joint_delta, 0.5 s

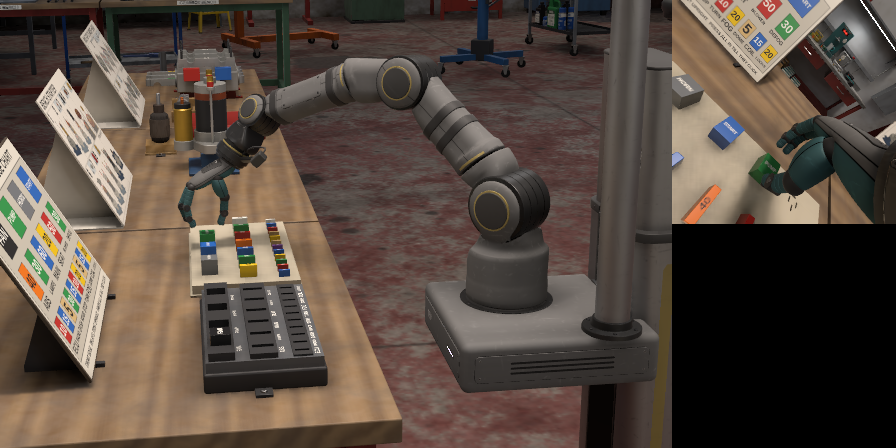R joints 47 40 10 72 27 43 -57, 540 -309 52, 0 1 -100, 100 1 0, 38, tips 13 14 104, 20 65 105, 5 65 106. Torso joints 444. Base. Camera 534 1672 628, -11 -95 -29, -99 12 -1

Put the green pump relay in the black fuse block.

R509524507502507477478499t500500500i500500500m500501500 B500500500
